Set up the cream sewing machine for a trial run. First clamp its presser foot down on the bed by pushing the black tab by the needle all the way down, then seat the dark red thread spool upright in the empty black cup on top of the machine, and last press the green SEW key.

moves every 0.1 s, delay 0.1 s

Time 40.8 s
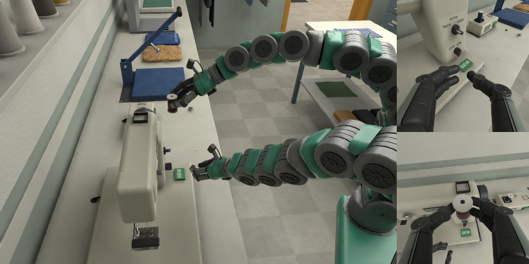C537 R484621450419558500500500600023t500479645i512519647m488520647e601573430 L504676430439556556568500573013t500516646i512486646m488486646e573591357

hold
R500500500
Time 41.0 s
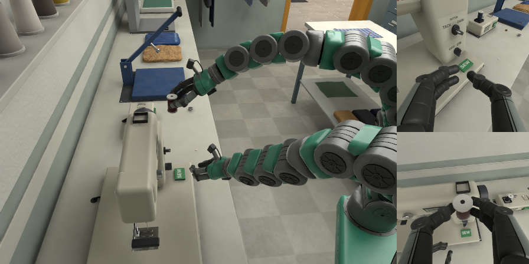C537 R484621450418558500500500600023t500479645i512519647m488520647e601573430 L504676430439556556568500573013t500516646i512486646m488486646e573591357

R494500500
R484501500
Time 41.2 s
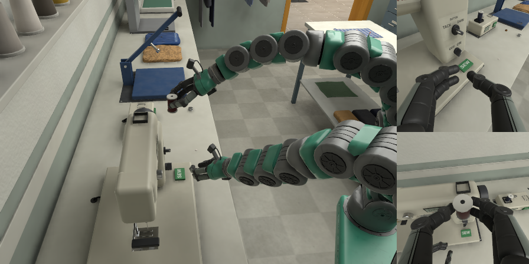C537 R483621450418558500500500600023t500479645i512519647m488520647e600573430 L504676430439556556568500573013t500516646i512486646m488486646e573591357

R471501500
R459500500500500501500
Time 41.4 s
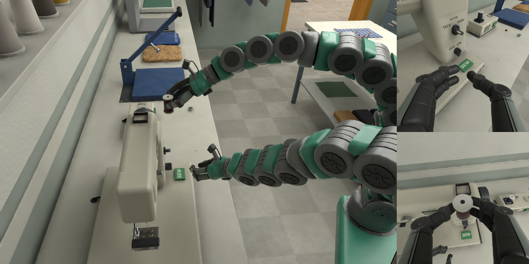C537 R477621450419558500500500600023t500479645i512519647m488520647e594575431 L504676430439556556568500573013t500516646i512486646m488486646e573591357

R454502499
R456502499
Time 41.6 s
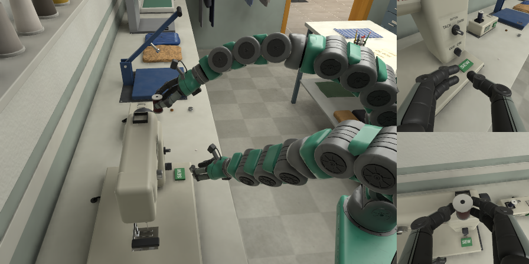C537 R470622450419558500500500600023t500479645i512519647m488520647e590577431 L504676430439556556568500573013t500516646i512486646m488486646e573591357

R467504499
R480506500
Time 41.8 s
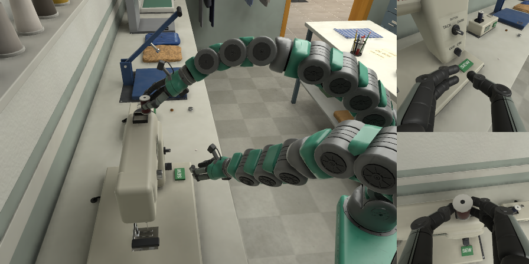C537 R461623449419559500500500600023t500479645i512519647m488520647e581581433 L504676430439556556568500573013t500516646i512486646m488486646e573591357

R491510500
R497513500
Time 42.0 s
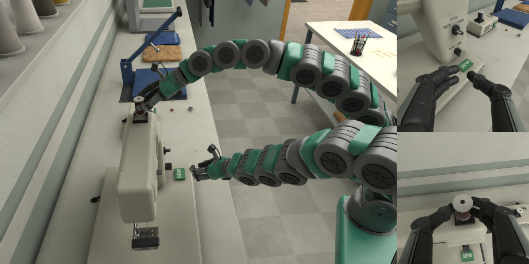C537 R458625449418558500500500600023t500479645i512519647m488520647e576585434 L504676430439556556568500573013t500516646i512486646m488486646e573591357

R500513500
R500512500
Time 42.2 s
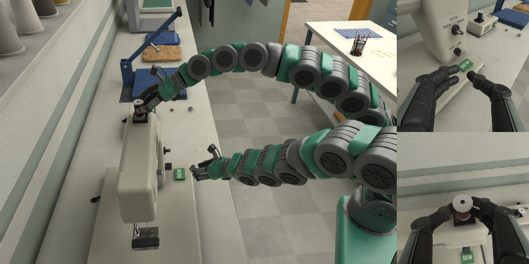C537 R457628450418558500500500600023t500479645i512519647m488520647e576585434 L504676430439556556568500573013t500516646i512486646m488486646e573591357

R500508499
hold
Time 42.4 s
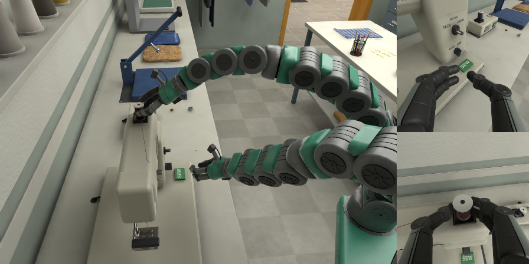C537 R457630449418557500500500600023t500479645i512519647m488520647e576586434 L504676430439556556568500573013t500516646i512486646m488486646e573591357

hold
Rt500510497m500492498 L499501501
Rt500505499i500496499m500496499 L496505506
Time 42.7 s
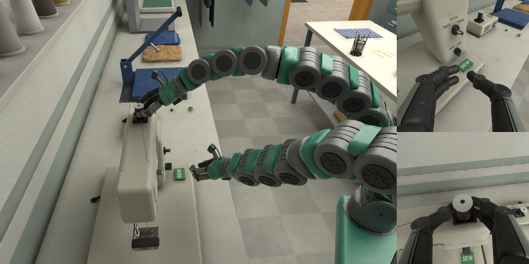C537 R457630449418557500500500600023t500479645i512519647m488520646e576586433 L504676430439556556568500573013t500516646i512486646m488486646e573591357

Rt500499500i500501500m500501500 L493510512
L488515519
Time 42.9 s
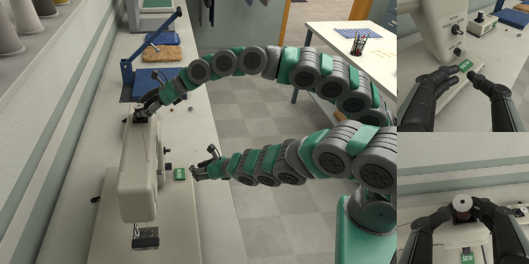C537 R457630449418557500500500600024t500479646i512519647m488520647e576586433 L503677431439556556568500573013t500516646i512486646m488486646e572592358

Rt500499500i500502500m500502500 L484518524
Rt500498500i500502500m500502500 L483522526
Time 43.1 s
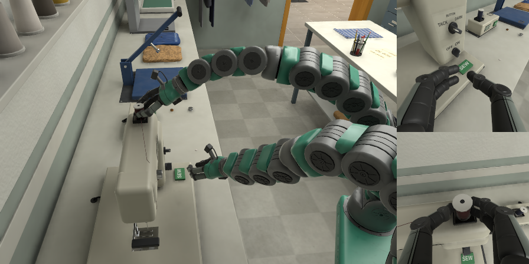C537 R457630449418557500500500600026t500478646i512521647m488521647e576586433 L501680435439556556568500573013t500516646i512486646m488486646e569594362

R501500500t500497500i500503500m500504500 L483523526
R507496501t500491500i500509500m500509500 L483522526
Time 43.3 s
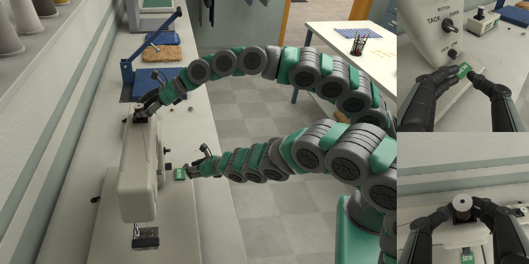C537 R457630449418557500500500600028t500477646i512522647m488522647e576586433 L497685441440557556568500573013t500516646i512486646m488486646e565598368

R515492503t500487500i500514500m500513500 L484520525
R525488508t500483500i500518500m500517500 L488518518
